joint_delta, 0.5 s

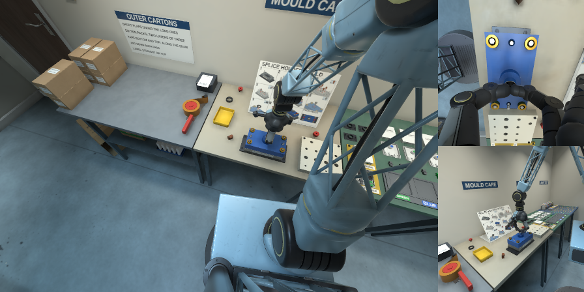R joints -4 18 1 133 -2 28 16, 517 34 94, 2 -1 -100, 99 -17 2, 0, tips 0 -13 157, 30 125 157, 0 7 160, -30 125 157. Torso joints 504. Base. Camera 7 213 788, 51 7 -86, 14 -99 0

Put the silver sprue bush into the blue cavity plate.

R498530498504498465503500t500515490i500493506m500475482r500493506 T499
